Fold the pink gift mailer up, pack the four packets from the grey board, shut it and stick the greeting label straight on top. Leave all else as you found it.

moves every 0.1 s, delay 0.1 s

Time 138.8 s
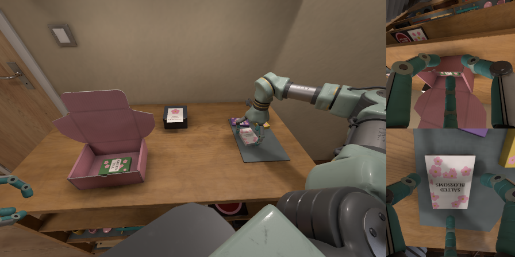C543 R564625377500600500595500469099t500442647i550529647m451528647e609555323 L392597287534591526412540475037t500527647i523487646m477486647e358558204 E467542

R500510499
hold
R500500499
Rt500506500i497498500m503498500
Rt500514500i490494500m510494500
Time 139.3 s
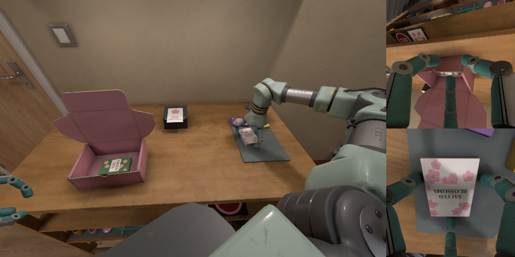C543 R564629377500600500595500469099t500442647i550529647m450528647e609555324 L392597287534591526412540476037t500527647i523487646m477486647e358558204 E467542

Rt500513500
Rt500509500i490494500m510494500
Rt500500499i498499500m502499500
Rt500503499i494496499m505498499
Rt500507499i490494499m509495499
Rt500508499i489493498m510494498
Rt500510499i487492498m511493498
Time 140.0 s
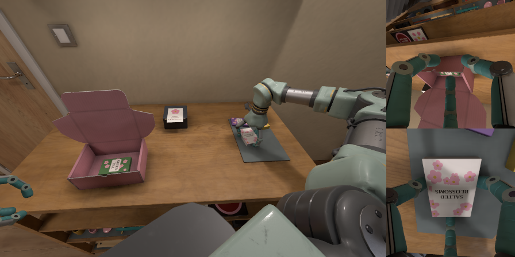C543 R564629377500600500595500469080t500454646i543525646m458524646e609555324 L392597287534591526412540476037t500527647i523487646m477486647e358558204 E467542

hold
Rt500510499
hold
Ri488492499
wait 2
R499488499
R497476498
R492458497500502500500i488491498
R485447494500505500500
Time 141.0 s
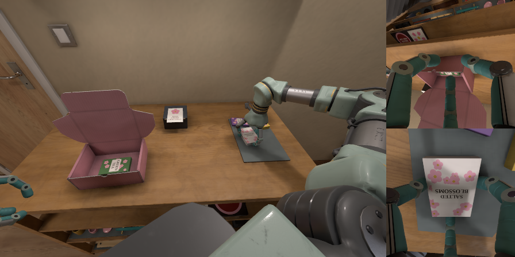C543 R564627377500600500595500469078t500455647i542524647m459523646e609555323 L392597287534591526412540476037t500527647i523487646m477486647e358558204 E467542

R473450489500511500500
R461461483500517500500
R454476479500523500500
R451486477499525500500 L500499499
R451492476499526500500
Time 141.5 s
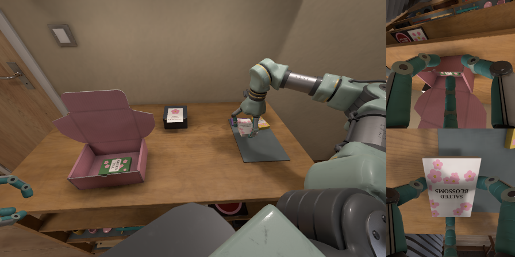C543 R553610373500600500589500455078t500455647i542524647m459523646e607551326 L392597287534591526412540476037t500527647i523487646m477486647e358558204 E467542

R451494476499526500500
R451495476500526500500
R450495476500526500500i489490498m510495499
R451495476500526500500e468487523
R451495477500527500500
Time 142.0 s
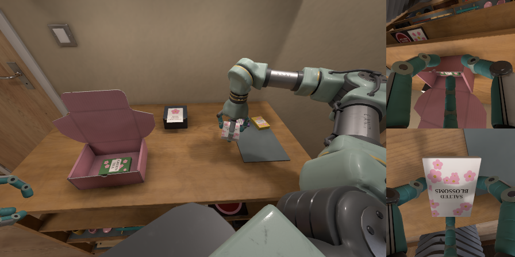C543 R534608364500600500568500427078t500455647i542524647m459523646e598548334 L393597287534591526412540476037t500527647i523487646m477486647e358558204 E467542

R451495477500527500500
R451495477500527500500
R450495476500526501500
R450495476500526501500
R447495477500526501500
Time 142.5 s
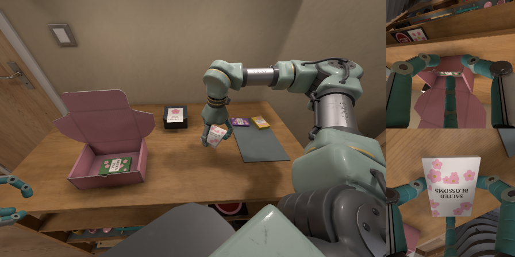C543 R515607355501600500538500407078t500455647i542523647m460523646e584543343 L393597287534591526412540476037t500527647i523487646m477486647e358557204 E467542

R444495477500527500500
R439495477500526500500m509493499
R435496478500526500500
R431497479500524501500
R429497482500522501500
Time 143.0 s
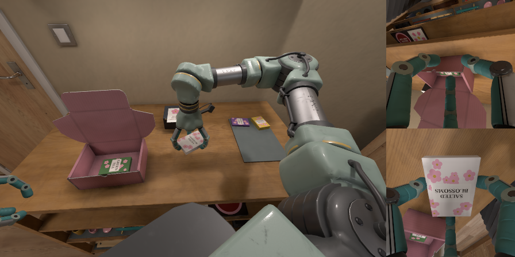C543 R492605346501600500503500400078t500455647i542523647m460523646e562543351 L393597287534591526412540475037t500527647i523487646m477486647e358557204 E467542

R427498484500519501500
R427498487500516500500
R426499490500513500500
R426499492500511501500
R426499493501509501500
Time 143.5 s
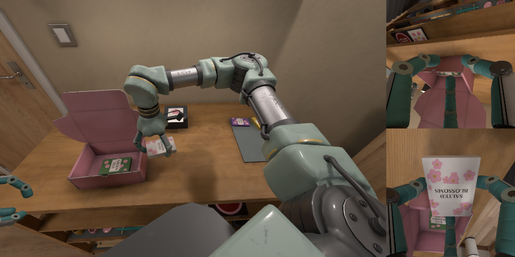C543 R463605341501600500477500403078t500455647i542523647m460523646e532543353 L393597287534591526412540476037t500527647i523487646m477486647e358557204 E467542

R426500494501508501500
R427500494501508501500
R429500495500508501500
R438499495500507501500
R450499496500505501500i488491498m508494499
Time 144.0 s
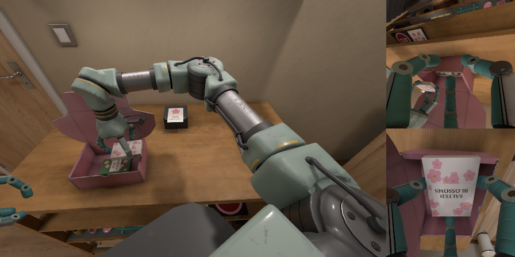C543 R434605338501600500466500406078t500455647i542523647m460523646e504544346 L393597287534591526412540476037t500527647i523487646m477486647e359557204 E467542

R469499497
R485499499501502501500
hold
hold
hold
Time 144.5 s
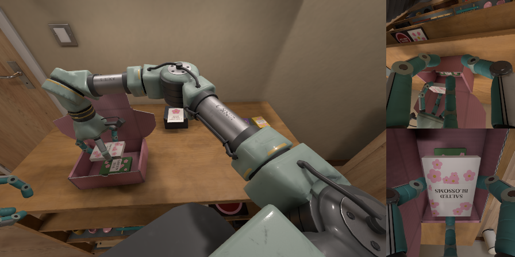C543 R420606338500600500461500408078t500455647i542523647m460523647e491545339 L393597287534590526412540476037t500527647i523487646m477486647e359557204 E467542

hold
hold
hold
R503499500
hold
hold
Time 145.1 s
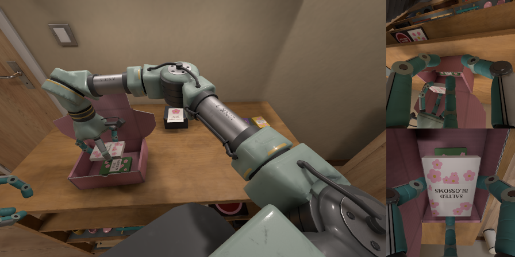C543 R420606338500600500461500408078t500455647i542523647m460523647e491545339 L393597287534590526412540476037t500527647i523487646m477486647e359557204 E467542

hold
hold
R502508500
R502519500
R502532500i487491498m507494499
R501540499500499500500
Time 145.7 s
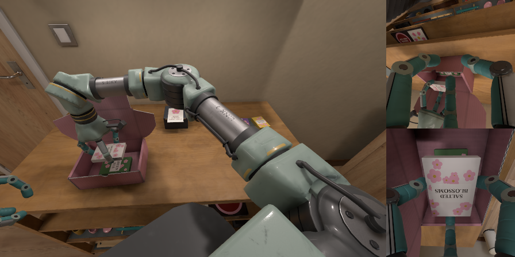C543 R420609338500600500461500408078t500455647i542523647m460523647e491546339 L393597287534590526412540476037t500527647i523487646m477486647e359557204 E467542

R501540499
R501536499
R502527499
R502519499t500508499i491493499m506496500
Rt500503500i497497500m502499500
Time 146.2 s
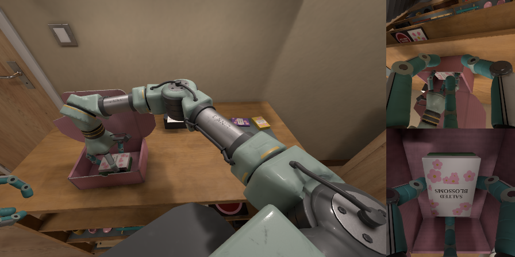C543 R420624338500600500462500408078t500455647i542524647m459522647e491556339 L393597287534590526412540476037t500527647i523487646m477486647e359557204 E467542

Rt500499500i501500500m499500500
R501500500t500498500i502501500m498501500
Rt500497500i503501500m497502500
Rt500496500i504502500m496502500
Rt500494500i505503500m494504500
Ri503502500m496503500
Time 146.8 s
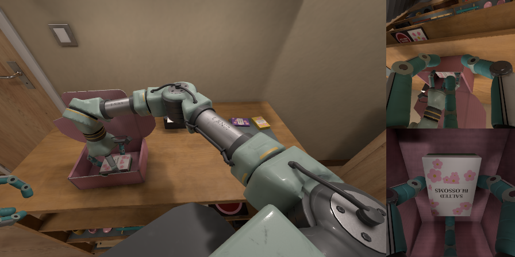C543 R420626338500600500462500408085t500451647i545525647m456524647e490558339 L393597287534590526412540476037t500527647i523487646m477486647e359557204 E467542

Ri500501500m498502500
Rm500501500
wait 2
R502485499
R503471499
R506452498
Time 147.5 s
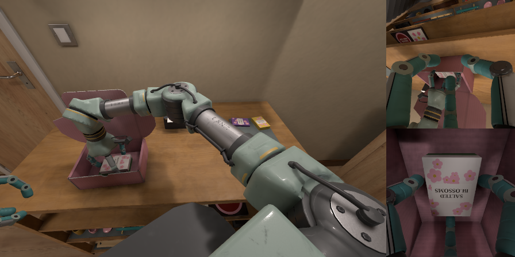C543 R420625338500600500462500408092t500446647i547527647m453527647e491558339 L393597287534590526412540476037t500527647i523487646m477486647e359557204 E467542

R513443497
R530448499500501500500t500504500i495497500m505497500
R549462501t500502500i498499500m502499500
R565480504t500503500i496497500m505498500
R572490506t500499500i501500500m500501500
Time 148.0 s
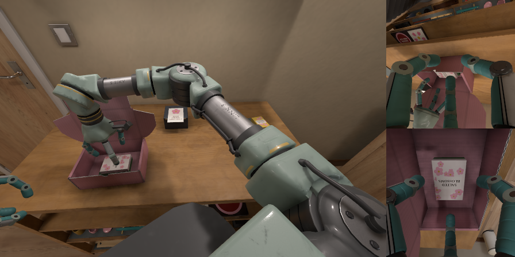C543 R427607338500600501461500408087t500448647i544526647m455525647e498545343 L393597287534590526412540476037t500527647i523487646m477486647e359557204 E467542

R575496506499501500500
R575497506t500499500
R575498506
R574499508500501499500m499500500
R574499511
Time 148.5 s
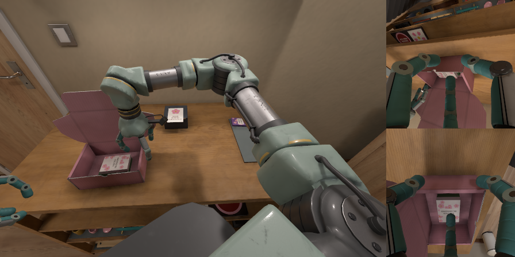C543 R455605340499600500460500408088t500448647i545526647m456526647e525544352 L393597287534590526412540476037t500527647i523487646m477486647e359557204 E467542

R573500515500502499500
R572500521
R570501525500503500500
R568501530
R566502534500503500500
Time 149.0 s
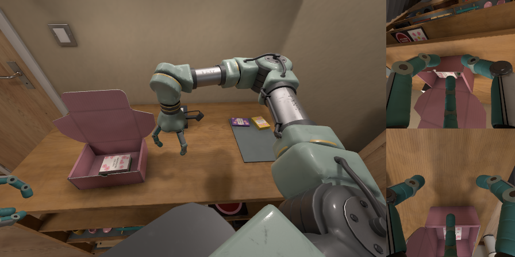C543 R483605347500600500458500409088t500448647i545526647m455526647e554544353 L393597287534590526412540476037t500527647i523487646m477486647e358557204 E467542

R563503539500503499500
R560503543500504499500
R558503546
R557503547500504500500
R557504548
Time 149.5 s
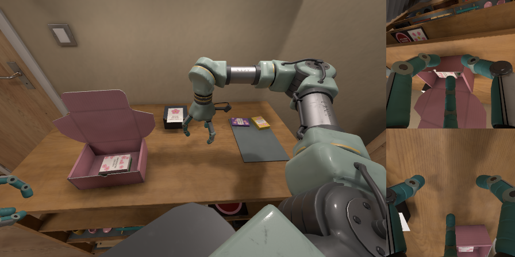C543 R508606362500600500454500411088t500448647i545526647m455526647e577546347 L393597287534591526412540476037t500527647i523487646m477486647e358557204 E467542

R556503548500504500500e525501487
R556503548500504499500
R556503548501504499500
R556503547501504499500
R556503547501503500500
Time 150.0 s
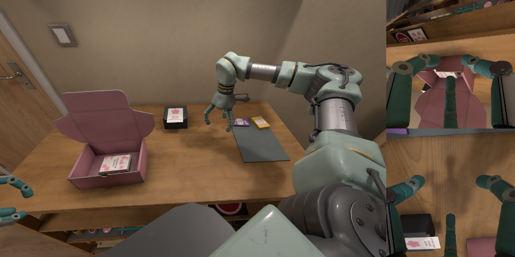C543 R530608381500600499450499413088t500448647i545526647m455526647e588547341 L393597287534591526412540476037t500527647i523487646m477486647e358558204 E467542

R555503547501503500500
R554503545501503500500
R547503540501503500500
R539502532501503499500
R525500520
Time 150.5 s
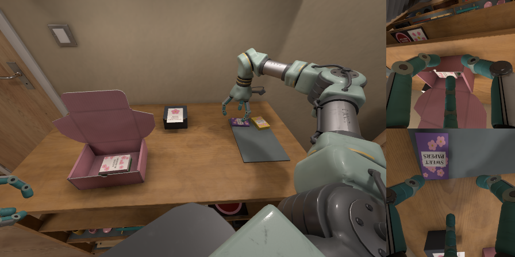C543 R551610400499600500446499416088t500448647i545526647m455526647e589549340 L393597287534591526412540476037t500527647i523487646m477486647e358558204 E467542

hold
hold
R500498499500500500500
hold
hold
hold
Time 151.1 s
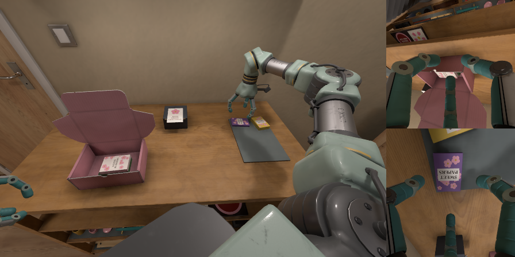C543 R558611405500600500445500417088t500448647i545526647m455526647e588549341 L393597287534591526412540476037t500527647i523487646m477486647e358558204 E467542

R500508500
R501519500
R502531501
R502536501
R502535501
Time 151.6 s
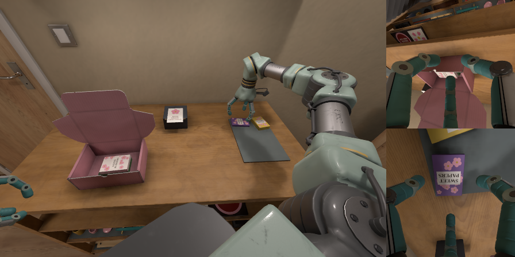C543 R558617406500600500445500417088t500448647i545526647m455526647e587551342 L393597287534591526412540476037t500527647i523487646m477486647e358558204 E467542

R501531500
R500524499
R500518498
R500511498
hold
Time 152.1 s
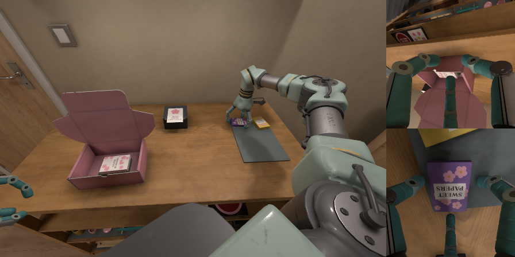C543 R558629406500600500445500417088t500448647i545526647m455526647e586556342 L393597287534591526412540476037t500527647i523487646m477486647e358558204 E467542

hold
Rt500504500i496498500m503498500
Rt500512500i489494500m510494500
hold
Rt500512500m510494500
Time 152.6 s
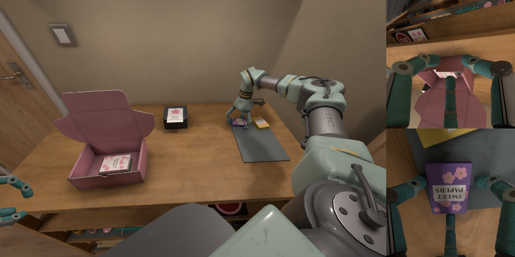C543 R558629406500600499445500417079t500453647i543524647m460523647e586557343 L393597287534591526412540476037t500527647i523487646m477486647e358558204 E467542

Rt500505500i490494500m500500499
Rt500506500i495498500
Rt500503499i497499499m504498499
Rt500507498i493496498m508495498
Rt500509497i488493497m513493498
Rt500509498i487492498m513493498
Rm511494498
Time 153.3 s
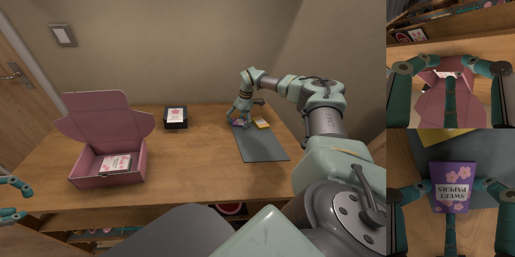C543 R558629406500600500445500417067t500461646i538522646m464521646e586557343 L393597287534591526412540476037t500527647i523487646m477486647e358558204 E467542

hold
Ri488493498
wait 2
R500489499
R498477499
R493459497t500509498i489492498
R487448492
R474449480500499500500
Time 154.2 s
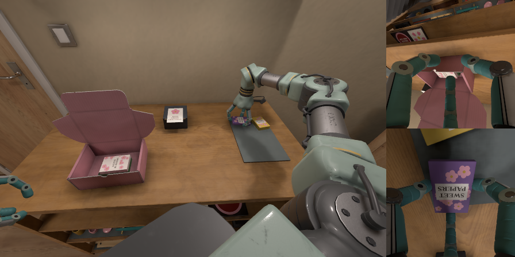C543 R557624406500600500445500417066t500461646i537522646m465521646e586555342 L393597287534591526412540475037t500527647i523487646m477486647e358558204 E467542

R463459468500498500500e504481496
R452474458500496500500
R448485452500496500500i490491497
R446491450500496500500
R446493449500497500500
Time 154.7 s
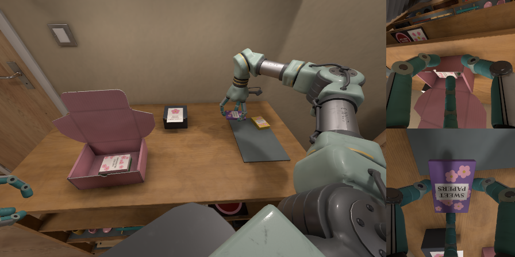C543 R543609395500600500447500415066t500461646i537521646m465521646e589548340 L393597287534591526412540476037t500527647i523487646m477486647e358557204 E467542

R445494449500497500500
R445494448499496500500
R445494449499496500500
R446494449499496501500
R446494449500496501500e468495515
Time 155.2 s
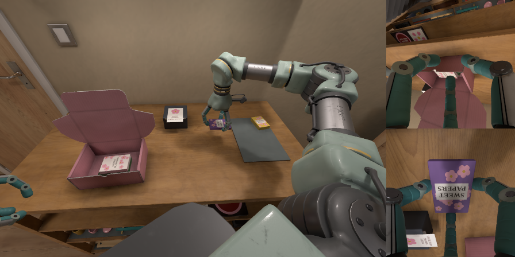C543 R522607375501600500452501412066t500461646i538521646m465521646e584547343 L393597287534591526412540476037t500527647i523487646m477486647e358557204 E467542

R445494449500496501500e462492516
R444494451
R442495454499497500500
R440496458499497500500
R437496461499497500500i489491498m508494498
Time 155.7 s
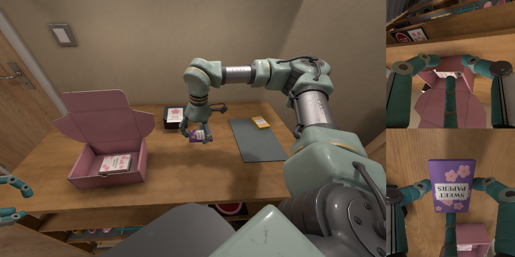C543 R500606356500600501456501410066t500461646i538521646m465521646e570545349 L393597287534591526412540476037t500527647i523487646m477486647e358557204 E467542

R435497466500497500500
R432497471
R430498477500498501500
R429498482
R428499487500498501500
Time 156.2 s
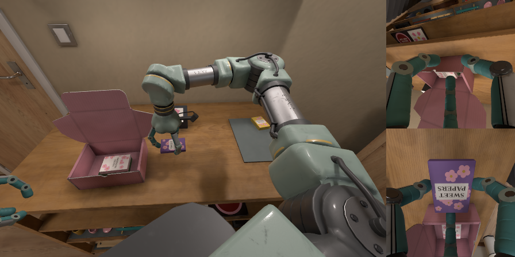C543 R474605343501600500459501409066t500461646i538521646m465520646e543544354 L393597287534591526412540476037t500527647i523487646m477486647e358557204 E467542

R428499491
R427500493
R428500494500499501500m507495498
R428500494
R431500494
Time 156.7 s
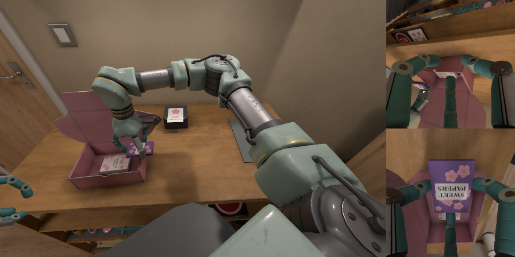C543 R445605340501600500461500408066t500461646i538521646m465520646e514544350 L393597287534591526412540476037t500527647i523487646m477486647e359557204 E467542

R439499495
R451499496
R469499497501499501500
hold
hold
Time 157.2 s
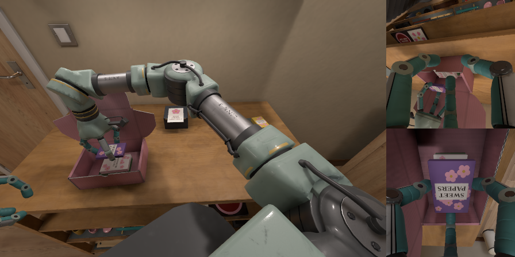C543 R421606338500600500461500408066t500461646i538521646m465520646e492544340 L393597287534590526412540476037t500527647i523487646m477486647e359557204 E467542

hold
hold
hold
R501511500
R501523500500501500500i489490497m506495499
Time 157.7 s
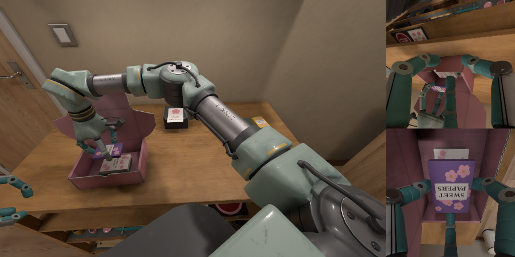C543 R420606338500600500462500408066t500461646i538521646m465520646e491544339 L393597287534591526412540476037t500527647i523487646m477486647e359557204 E467542

R502536500
R502540500
R502535499
R502525499t500506499i492493498m505496499
R502514499t500502500i497497500m502499500
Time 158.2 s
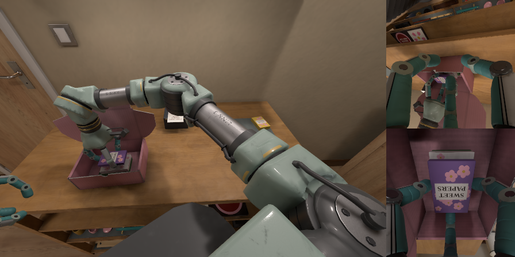C543 R420618338500600500461500408066t500461646i537521646m465520646e491552339 L393597287534590526412540476037t500527647i523487646m477486647e359557204 E467542

Rt500499500i501500500m499500500
Rt500498500i502501500m498501500
Rt500497500i503502500m497502500
Rt500497500i504502500m496503500
Rt500494500i506503500m496503500
